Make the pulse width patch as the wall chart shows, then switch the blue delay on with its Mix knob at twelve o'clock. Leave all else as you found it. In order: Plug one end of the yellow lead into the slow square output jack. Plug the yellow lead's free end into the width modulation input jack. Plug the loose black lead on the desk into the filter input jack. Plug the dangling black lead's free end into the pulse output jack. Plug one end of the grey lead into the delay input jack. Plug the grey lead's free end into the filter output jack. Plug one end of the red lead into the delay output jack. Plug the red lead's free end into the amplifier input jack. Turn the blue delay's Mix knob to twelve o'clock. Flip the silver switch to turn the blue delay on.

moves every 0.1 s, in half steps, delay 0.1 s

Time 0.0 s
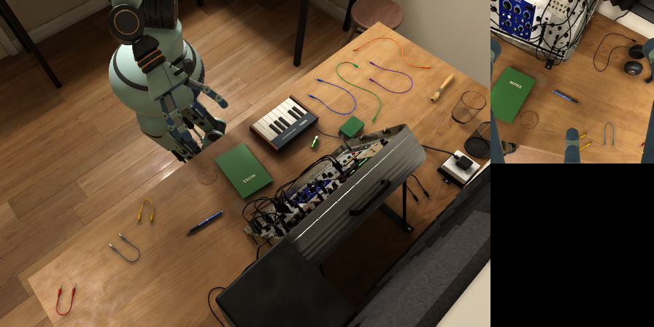C560 R464674379551566445421510439142t500418647i571541647m429541647e440587487

hold
B500500497
B500500488
B500500475
B500500462
B500500451
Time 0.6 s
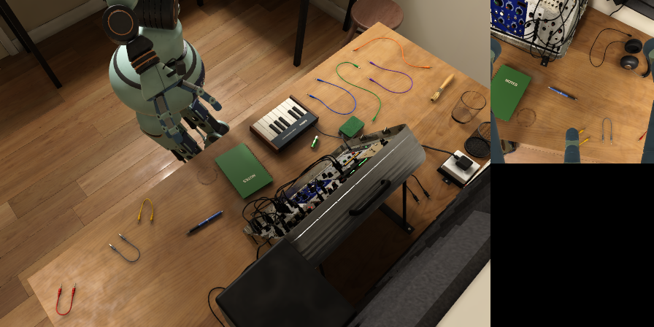C560 R457674377547566442417510445142t500418647i571541647m429541647e440587487

B500500442
B500500436
B500500430
B500500426
B500500425
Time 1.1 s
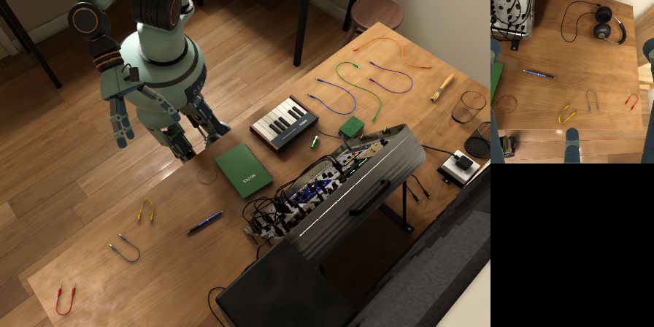C560 R428674375531566432406510467142t500418647i571541647m429541647e439587486

B500500425
B500500427
B500500433
B500500439
B500500448
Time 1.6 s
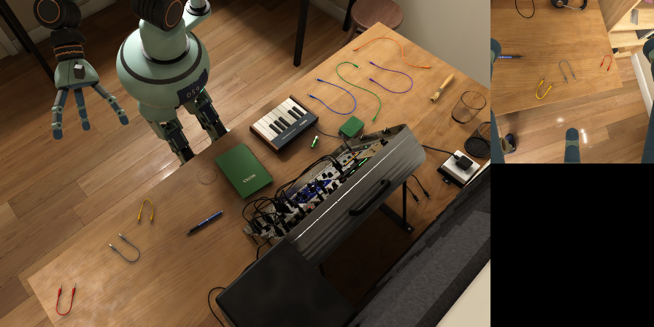C560 R398674381512566426401510493142t500418647i571541647m429541647e437587485

B500500458
B500500470
B500500482
hold
hold
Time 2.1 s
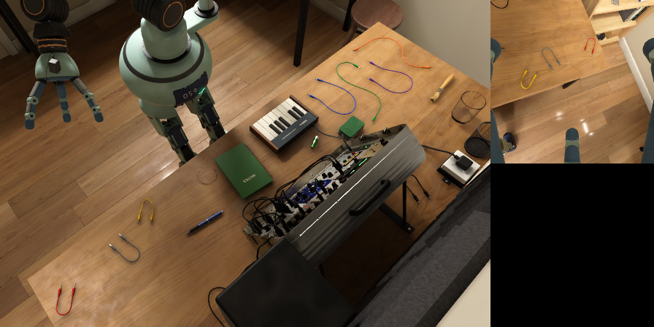C560 R387674385505566425401510503142t500418647i571541647m429541647e437587484

B500500500
E512501
E539504
E572508
E595511
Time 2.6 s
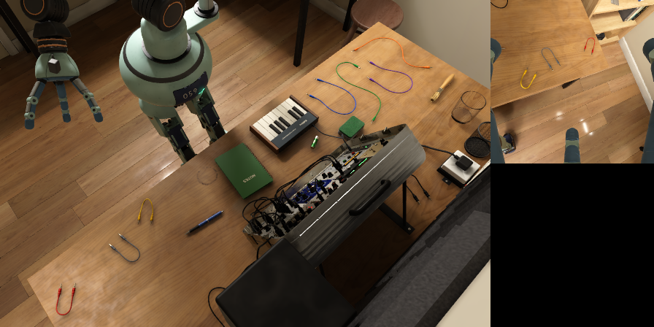C560 R387674385505566425401510503142t500418647i571541647m429541647e437587484

E599511
E582509
hold
hold
hold
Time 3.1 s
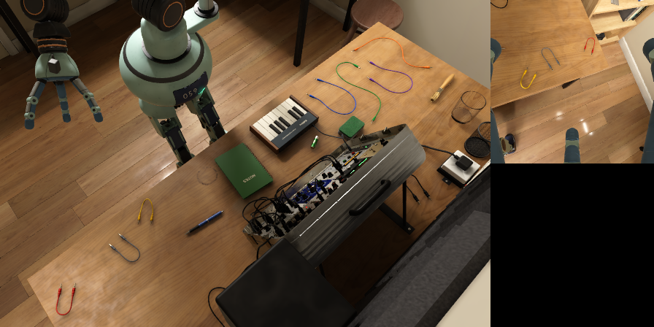C560 R387674385505566425401510503142t500418647i571541647m429541647e437587484

hold
hold
hold
hold
hold
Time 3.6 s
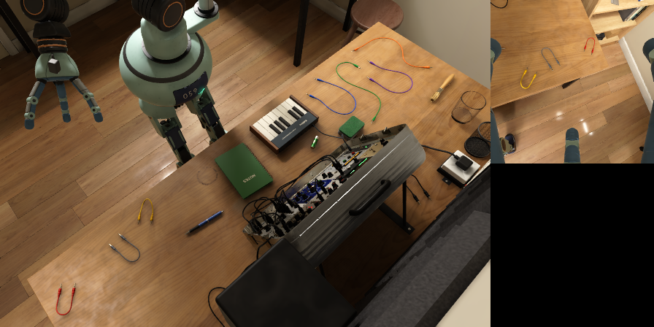C560 R387674385505566425401510503142t500418647i571541647m429541647e437587484

hold
hold
hold
hold
hold
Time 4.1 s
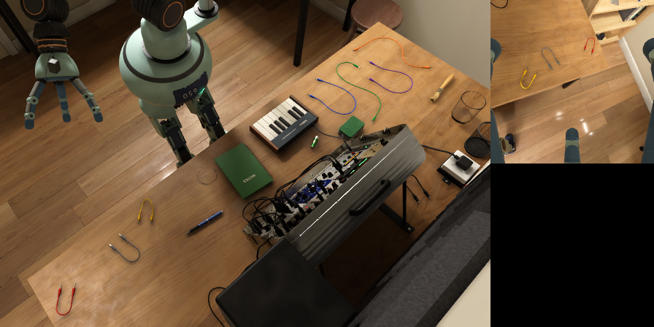C560 R387674385505566425401510503142t500418647i571541647m429541647e437587484

hold
hold
hold
R503510497503506497500t500508500i493496500m507496500
R508522494508512494500t500512500i490494500m510494500
R513534491513518491500t500511500i490494500m510494500
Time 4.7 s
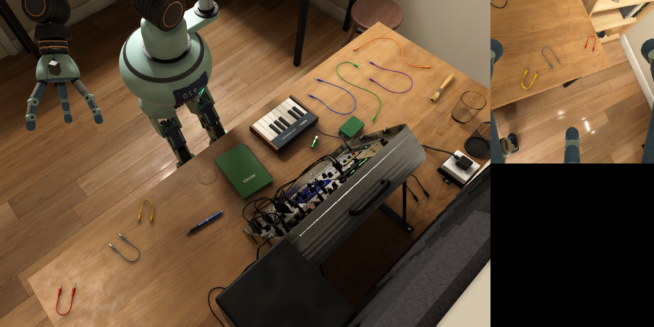C560 R388676385503568427401512508133t500425647i565537647m435537647e436587484

R518544488514524487500t500509499i491495499m509495499
R519550484516528486500t500506500i491495500m509495500
R519552484516528486500t500505500i490495500m510495500
R519554484514528485500t500505500i490494500m510494500
R519552484514528485500t500507500i490494500m510494500
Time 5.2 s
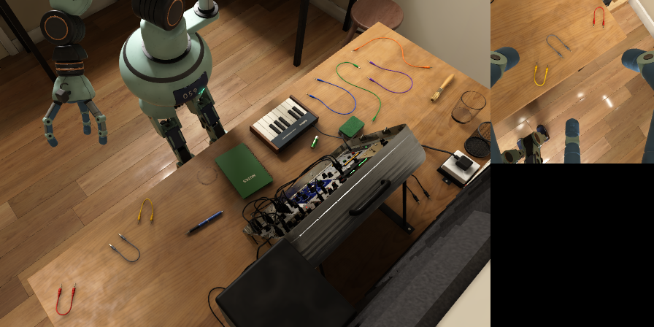C560 R392690381496578438409522534104t500436647i551529647m449529647e433587477

R519552484515530483500t500508500i490494500m510494500
R520554487515530483500t500508500i490494499m510494499
R520554487514528485500t500508500i490494495m510494495
R519554484514528485500t500508500i490494491m510494491
R519554484512530485500t500509500i488493487m512493487
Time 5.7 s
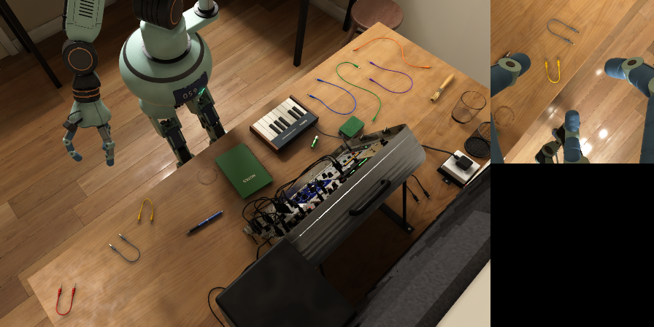C560 R398705377493587451425528560072t500448647i535520642m465520642e430591464

R519552484512532485500t500511496i490494490m510494490
R519552484513530483500t500512492i490495494m510495494
R519554484512530485500t500512489i491495498m509495498
R518554486512530485500t500512489i490494499m510494499
R519552484512530487500t500510493i496497500m504497500
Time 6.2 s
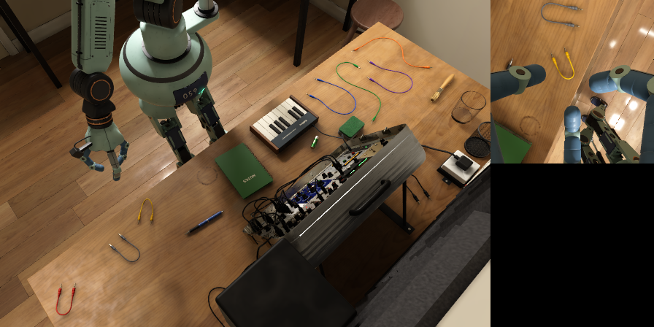C560 R403720373494593464450528582037t500466636i520512633m480512633e428597450

R519554484512530487500t500508497i496497500m504497500
R519554484512530487500t500506499i498499500m502499500
R519554484512532487500t500505500
R519554484512530487500t500505500
R519554484512530487500t500504499i498499499m502499499
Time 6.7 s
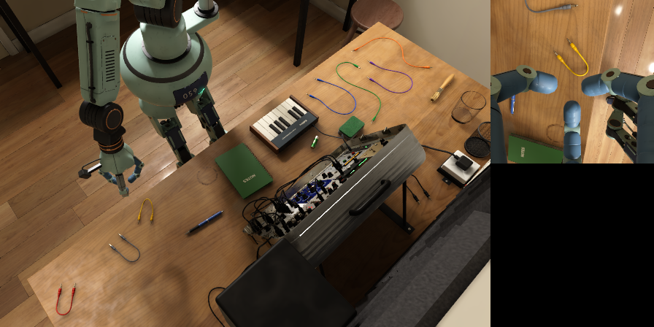C560 R408736369498597477479522595024t500477633i516509632m484509632e426607435

R518554486511530489500t500508496i491495494m509495494
R516552486509526490500t500503498i497498498m503498498
R514554487508524492500t500507496i491495494m509495494
R508552492505516495500t500500502i505503503m495503503
R505550497502508501500t500499503i505503504m495503504
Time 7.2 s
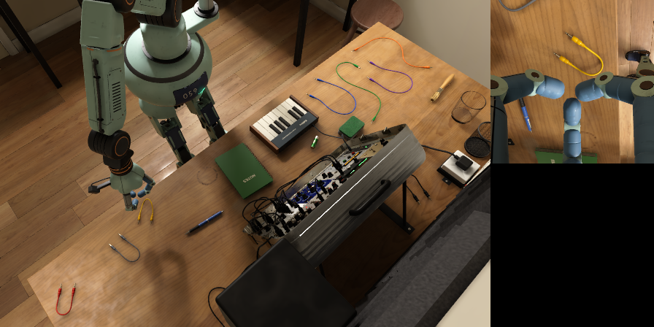C560 R412750366501599486503514599008t500484629i509505628m491505628e426618424

R502544499
R502534501499500502500i503502502m497502502
R500520500499500502500
hold
hold
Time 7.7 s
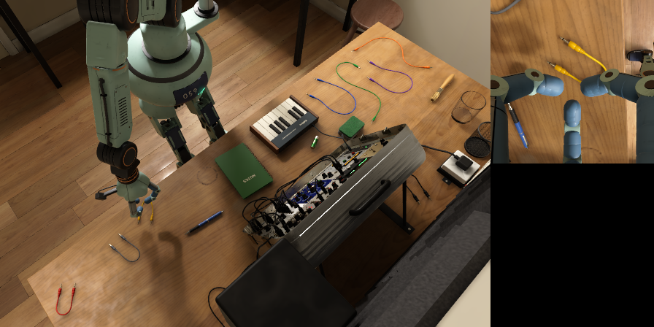C560 R412758366500599486504514599020t500482633i515509633m485509633e426623420

hold
R493512496
R484524489500498500500
R479532486
R479532486500498500500
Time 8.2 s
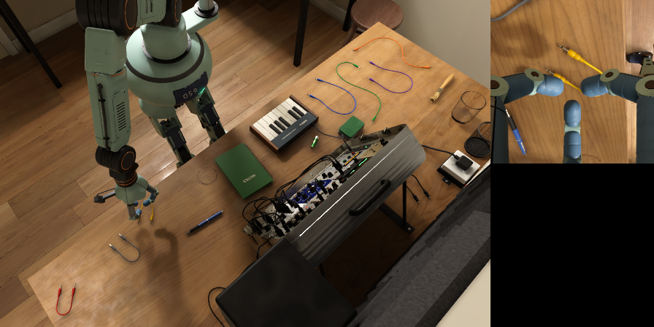C560 R410762364500599486504514599020t500482633i515509633m484509633e424627417

R482530489500496500500
R486528492
R491524494
R499520498
R500510500
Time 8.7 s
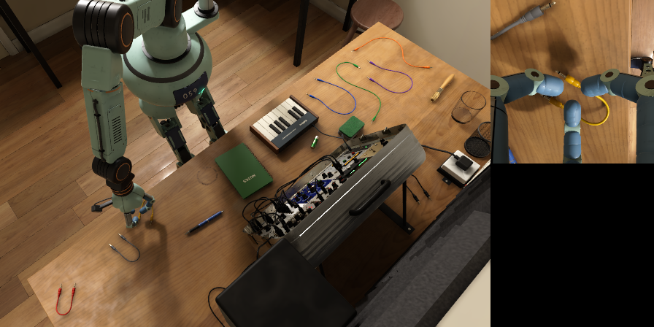C560 R406770362500599486502514599020t500482633i515509633m484509633e421633413

R500504500
hold
hold
hold
R500504500
R500508500
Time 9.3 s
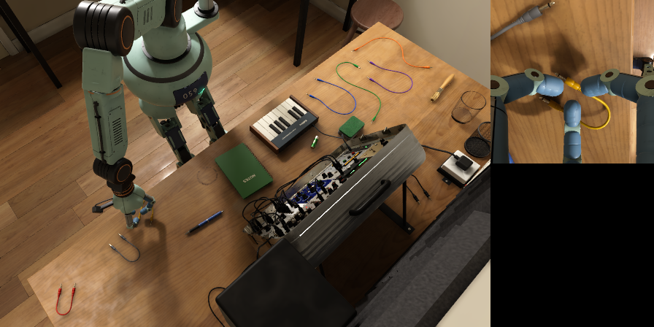C560 R406770362500599486502514599020t500482633i515509633m484509633e421634413

R500510500
R500510500
R500512500
R500512500
R500512500
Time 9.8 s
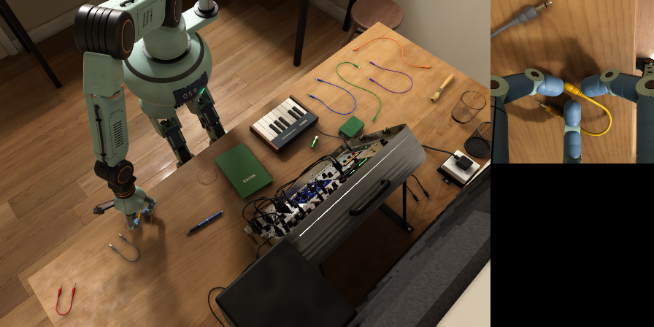C560 R406773362500599486502514599020t500482633i515509633m484509633e421636411

R500510500
R500500500
R499498502
hold
hold
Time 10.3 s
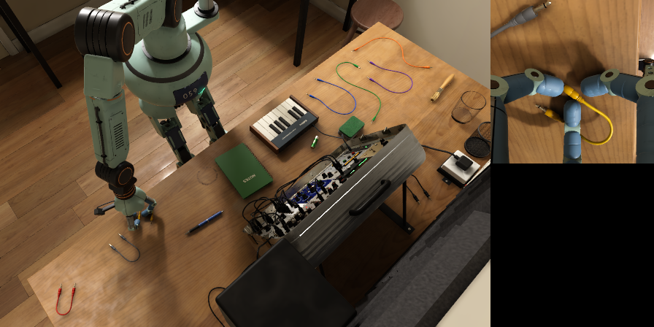C560 R406774362500599486502514599020t500482633i515509633m484509633e421636411

hold
hold
Rt500505500i496498500m504498500
R501502502t500506500
Ri496497500m504497500
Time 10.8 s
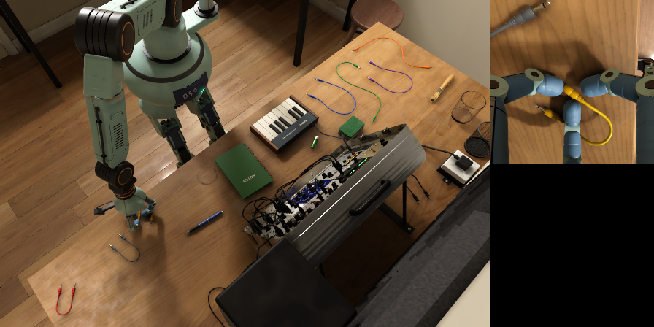C560 R406774362500599486502514599017t500483633i514508633m486508633e421636411

R499504502501500502500t500505500i496497500m504497500
Rt500504500i496497500m500499500
R500506500500500500500t500503501i495498500m500501500
Rt500503501i495498500
Rt500503502i499500500
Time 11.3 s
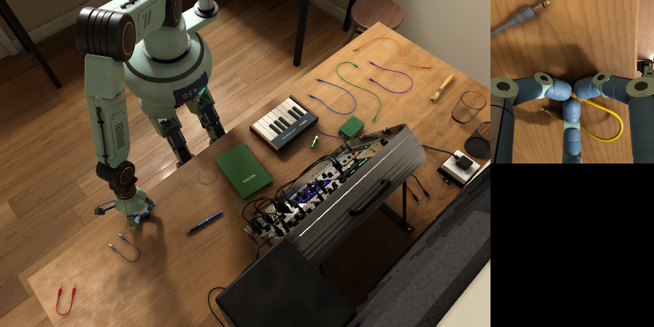C560 R406774362499599486502514599005t500491631i509505633m488506633e421636411

Rt500499501i497499498m503499498
R501506502t500500499i495497496m506497497
Rm506496496
Rt500502500i493497495m507496496
Ri493497495
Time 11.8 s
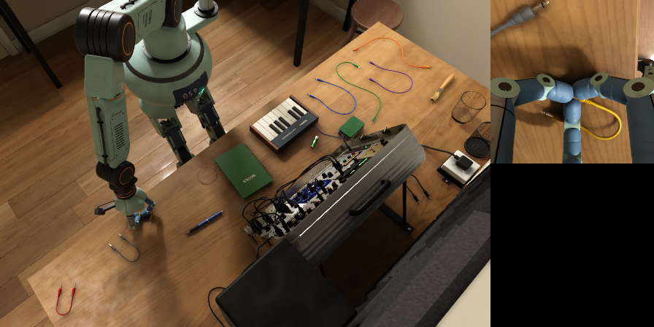C560 R406774362499599486502514599004t500492630i508504633m489506632e421636411

Rt500503500i492497495m508496496
Rt500503499i491496494m508496495
Rt500504499i490495493m509495494
hold
Rt500505498i489495492m510495493
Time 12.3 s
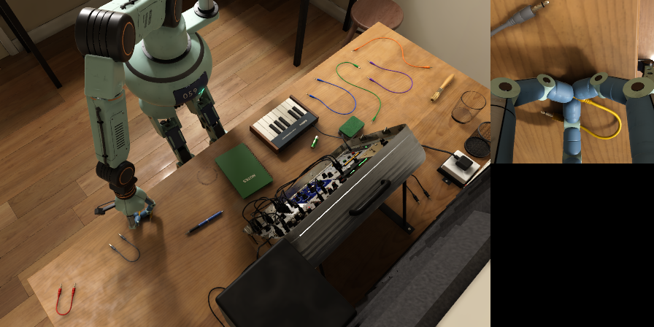C560 R406774362499599486502514599003t500493630i508504633m489506633e421636411

R500502500i488494491m511494492
R500490500
R500476500t500506497i487493490m513493491
R500466500t500507496i487493488m513493489
R500464500
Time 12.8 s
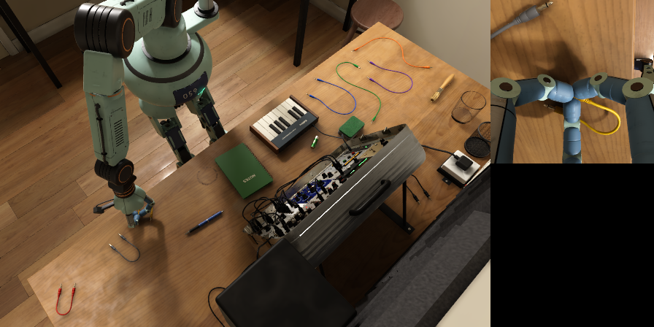C560 R406770362499599486502514599003t500493631i508504634m489506633e421633413

R500466500i486492487m514492488
R500472500
R500484500
hold
hold
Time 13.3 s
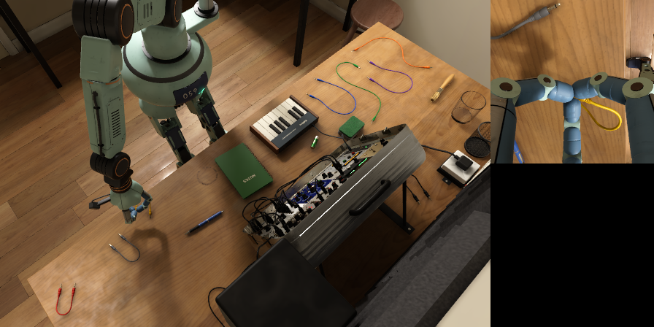C560 R406764362499599486502514599003t500493631i508504634m489506633e422629416

hold
Rt500504498
Rt500485510i491495493m509495493
Rt500495507
Rt500500506
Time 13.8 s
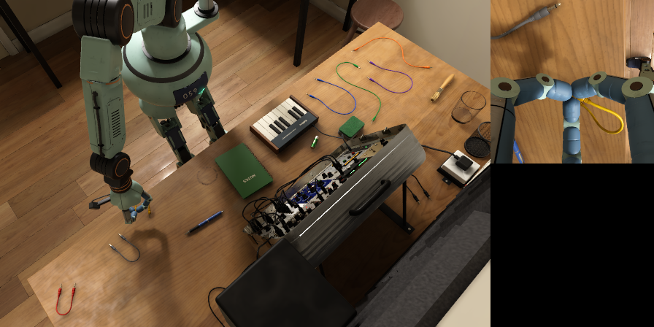C560 R406764362499599486502514599006t500486636i508501633m490504632e422629416

Rt500504504i490499494m508498495
Rt500504504
Rt500504503i493499495
Rt500505502m507498496
hold
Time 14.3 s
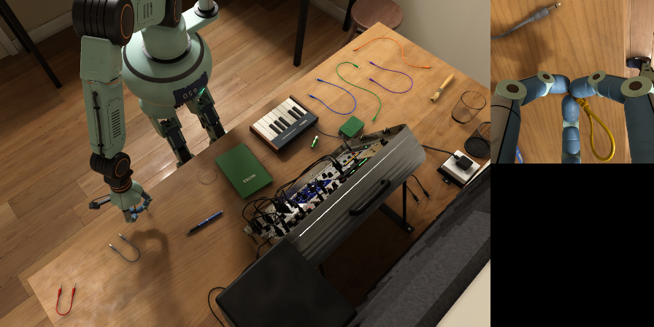C560 R406764362499599486502514599004t500489643i509501634m490504633e422629416

hold
hold
hold
hold
hold
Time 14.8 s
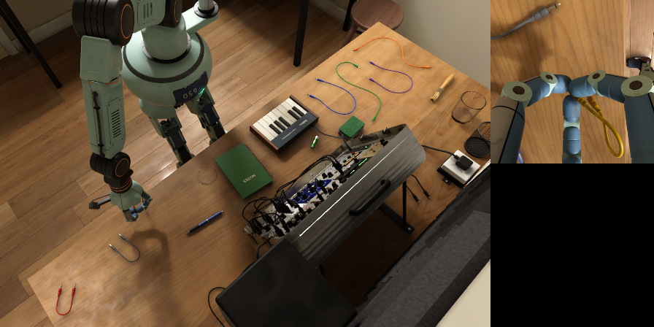C560 R406764362499599486502514599004t500491644i509501633m490505633e422629416

hold
hold
hold
hold
hold
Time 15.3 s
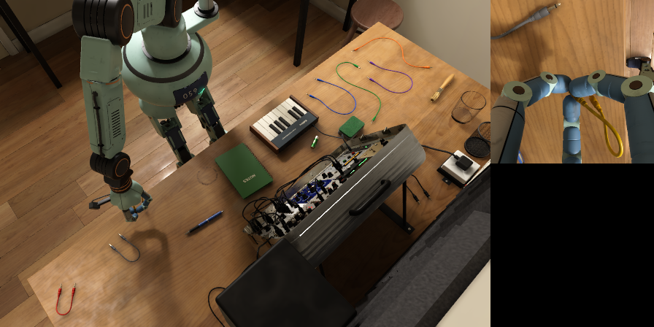C560 R406764362499599486502514599004t500491644i509501633m490505633e422629416

hold
hold
hold
hold
hold
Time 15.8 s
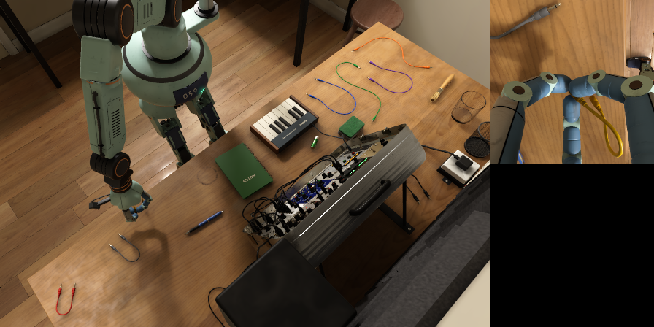C560 R406764362499599486502514599004t500491644i509501633m490505633e422629416

hold
hold
R508510492
R514520485
R515526481
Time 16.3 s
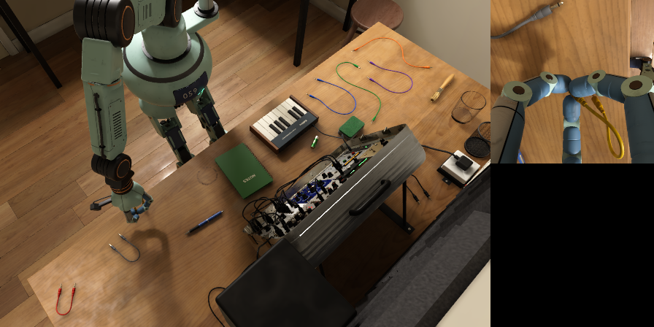C560 R408766360499599486502514599004t500491644i509501633m490505633e423631414

R513526483
R508522486
R503518490
R501512496
hold
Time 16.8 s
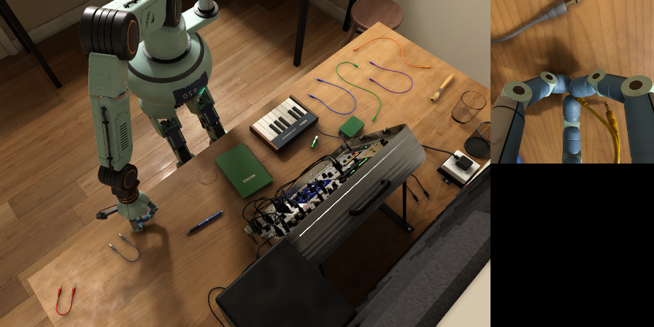C560 R410771357499599486502514599004t500491644i509501633m490505633e424636411

R500502500
hold
Rt500502499i494499496m505498497
Rt500501500i498500499m502499499
Rt500499500i501501500m499500500
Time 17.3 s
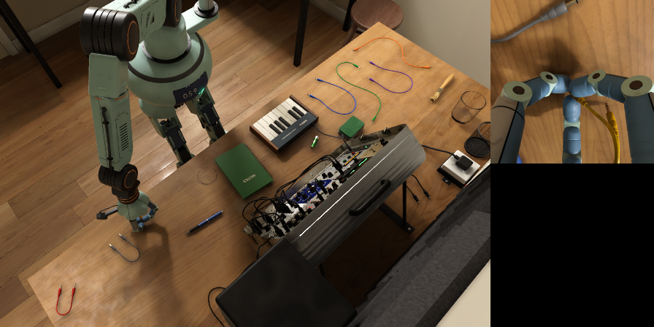C560 R410771357499599486502514599004t500491644i509501633m490505633e424636411

Rt500496500i503502500m497502500
Rt500494500i505503500m495503500
Rt500487495i511509500m488507500
Rt500492492i506507500m492505500
Rt500496492i502505500m498502500
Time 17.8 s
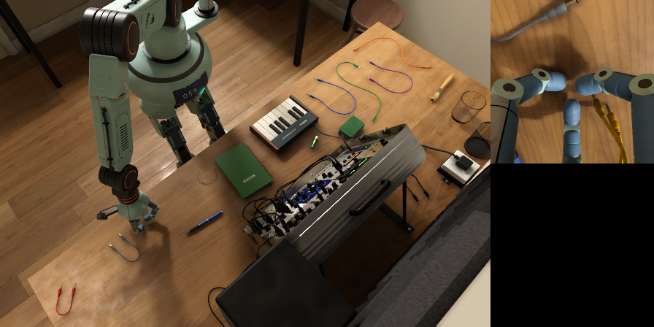C560 R410771357499599486502514599024t500480640i517507633m481510633e424636411

Rt500501494m503499500
hold
Rt500501498
hold
hold
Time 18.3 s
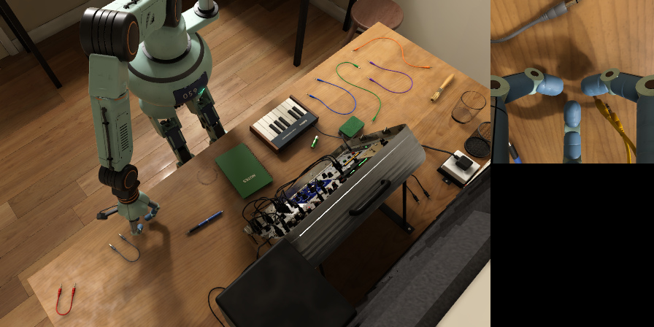C560 R410771357499599486502514599021t500481633i516509633m484509633e424636411

hold
R502498501
R505488504
R511478507
R516472509
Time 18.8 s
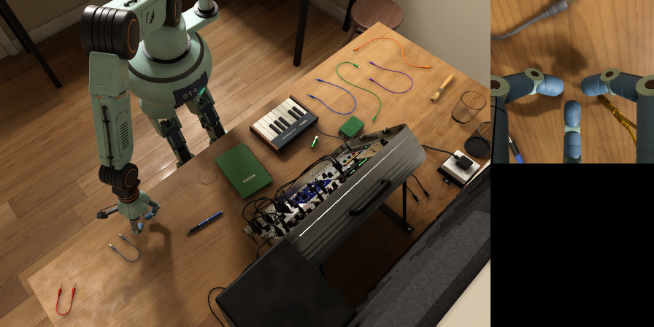C560 R411769358499599486502514599021t500482633i516509633m484509633e424634412

R518472509
R514474508
R512480508
R507488504
hold
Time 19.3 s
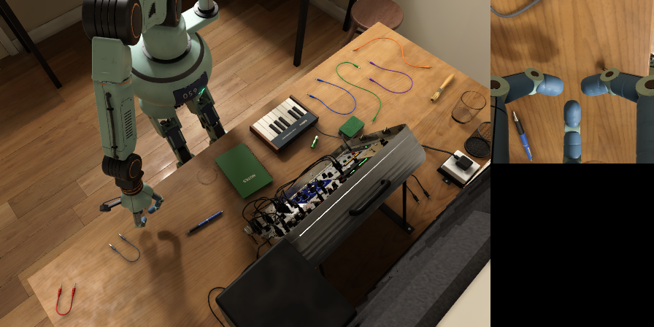C560 R415763360499599486502514599021t500482633i516509633m484509633e427628415

hold
hold
hold
hold
hold
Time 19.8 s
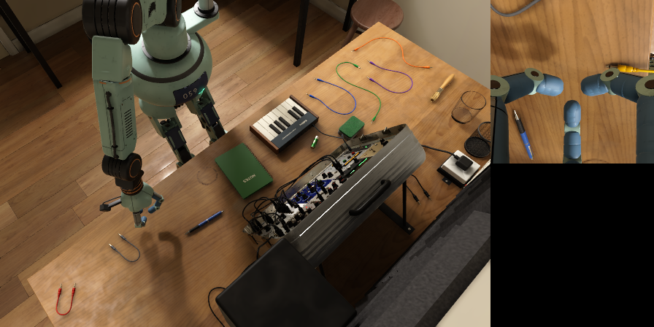C560 R415763360499599486502514599021t500482633i516509633m484509633e427628415

hold
hold
hold
hold
hold
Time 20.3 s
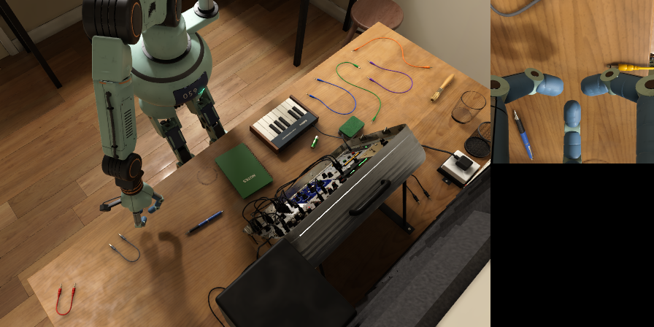C560 R415763360499599486502514599021t500482633i516509633m484509633e427628415

hold
hold
hold
hold
hold
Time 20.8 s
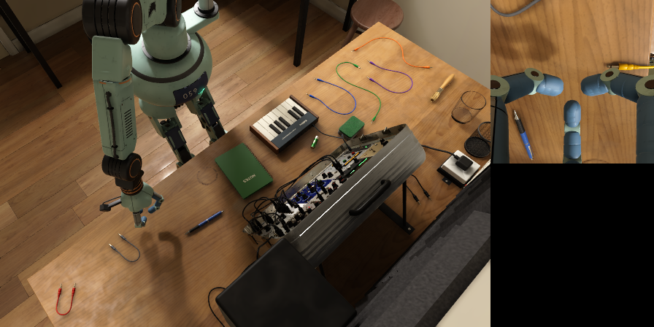C560 R415763360499599486502514599021t500482633i516509633m484509633e427628415

hold
hold
hold
hold
hold
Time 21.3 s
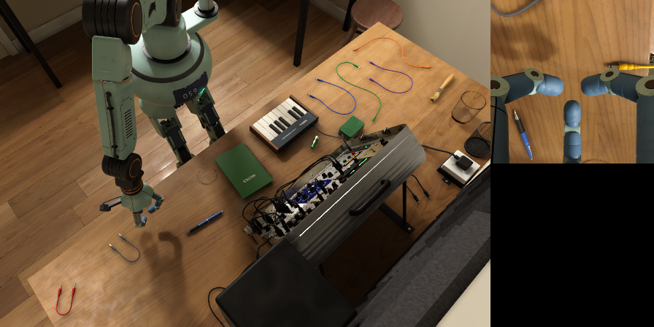C560 R415763360499599486502514599021t500482633i516509633m484509633e427628415

hold
hold
hold
hold
hold
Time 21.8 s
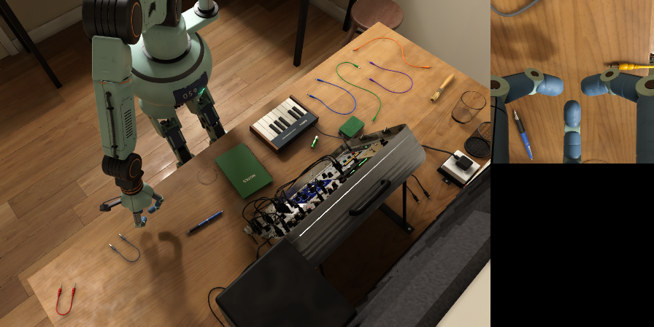C560 R415763360499599486502514599021t500482633i516509633m484509633e427628415

R497500510500492500500
R493500519500482500500
R486500529500472500500
R484500537500464500500
R482500545500458500500
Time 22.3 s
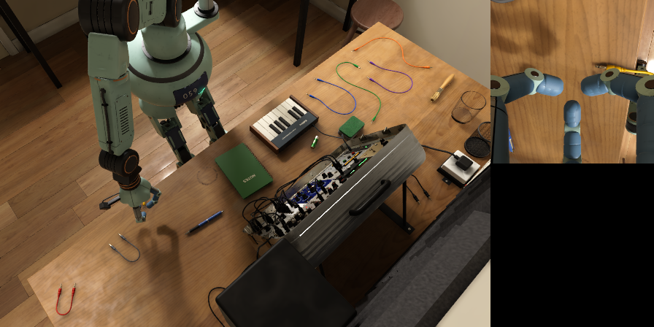C560 R412763366502599486482514597021t500482633i516509633m484509633e425626417

R481500547500454500500
R480500542502456501500
R484500537502462501500
R488500528500472500500
R493500519500482500500
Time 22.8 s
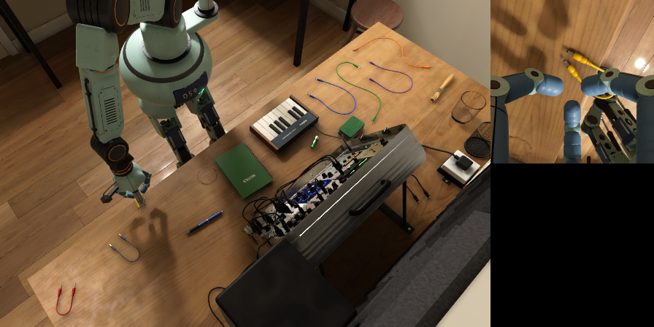C560 R408763376506599488449514585021t500482633i516509633m484509633e420623420

R495500509
hold
hold
hold
R495512488500498500500
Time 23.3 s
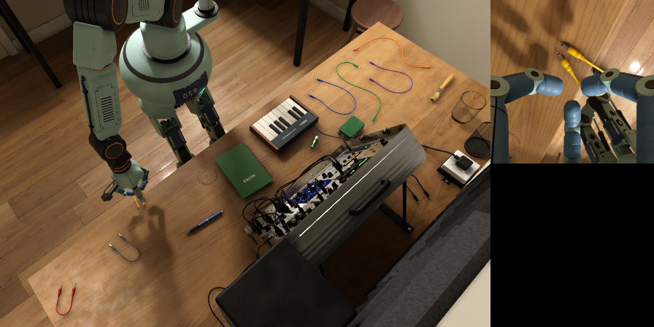C560 R407763377507599488446514583021t500482633i516509633m484509633e419623420

R489522478
R488528476
R489528478
R494524486
R497520495
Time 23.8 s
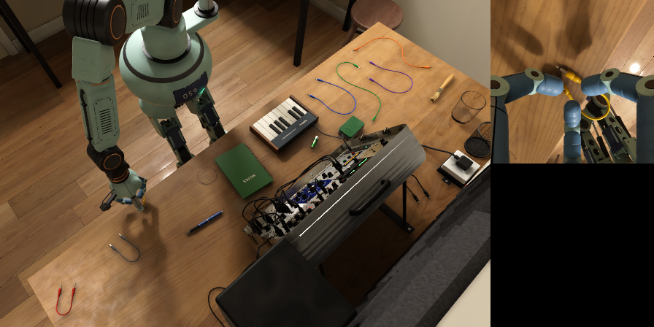C560 R405769372507599488445513583021t500482633i516509633m484509633e417630416

R500512500
hold
R500500500
hold
hold
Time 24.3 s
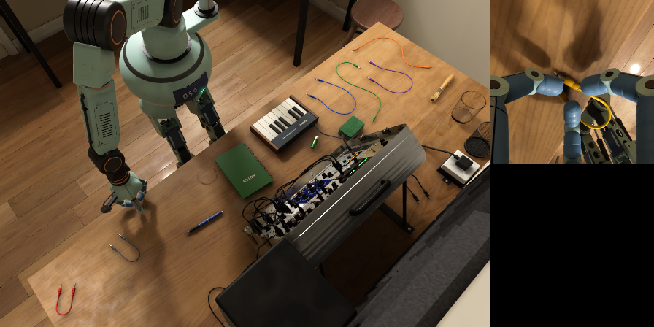C560 R405771372507599488445514583021t500482633i516509633m484509633e417631415

R500504500
R500508500
R501512498
R501512498
R500510500
R500510500
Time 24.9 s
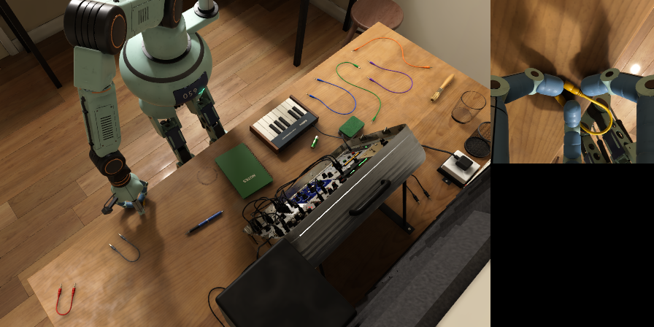C560 R405774372507599488445514583021t500482633i516509633m484509633e417633414

R500500500
hold
Rt500501500
hold
hold
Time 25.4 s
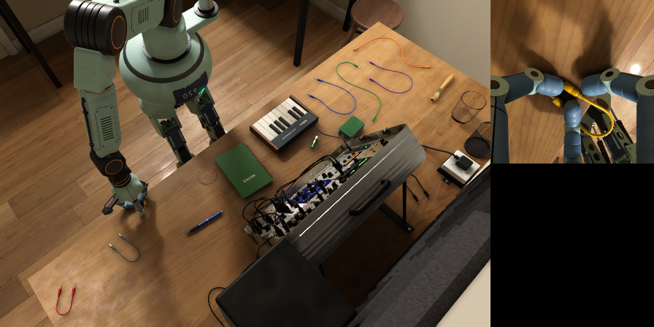C560 R405774372507599488445514583021t500482633i516509633m484509633e417633414

hold
hold
R500500500501498498500t500505500i495497500m504497500
R500502500
Ri495497500m505497500
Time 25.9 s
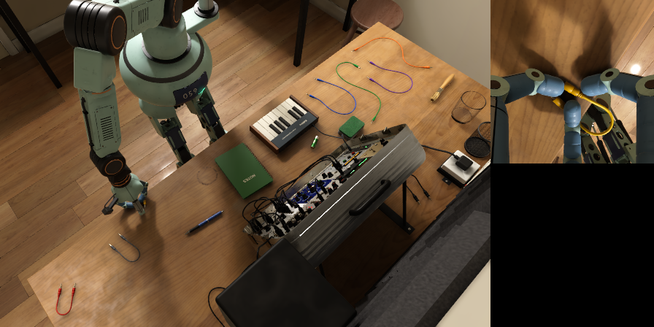C560 R405774372508599488445514582016t500484632i514508633m485508633e416633414

R499504502t500498500i495497499m505497499
Ri495497500m505498500
Rt500497501i495497500m505498500
R500504500t500501500i497499497m502499498
Rt500505498i492497493m507496494
